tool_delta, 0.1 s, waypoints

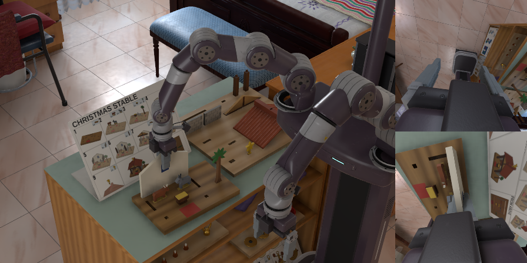R -118 1393 1598, 0 100 0, -61 0 79, 14. L 198 1229 1090, 0 100 0, -66 0 75, 94. Base. Camera 1523, 0 62 79, 100 0 0

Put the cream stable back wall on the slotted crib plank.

R500500503499500501516 L500500500
